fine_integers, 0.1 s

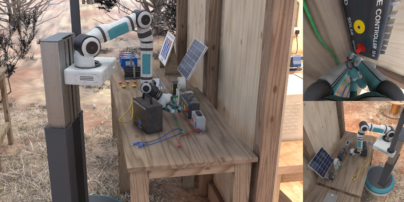R 531 274 45, 79 9 -61, 42 -80 43, 29, tips 0 32 91, -2 -7 147, 3 8 151, -16 22 108, 18 6 106. Base. Camera 719 -1948 897, -15 93 -33, 99 16 -1
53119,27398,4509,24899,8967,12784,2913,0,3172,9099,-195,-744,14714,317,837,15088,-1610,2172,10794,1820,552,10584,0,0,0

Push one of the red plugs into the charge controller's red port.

53032,27411,4456,24900,8982,12757,3102,0,2787,10069,805,-244,15014,717,1537,15288,-1611,2179,10792,2336,791,9119,-12,3,0
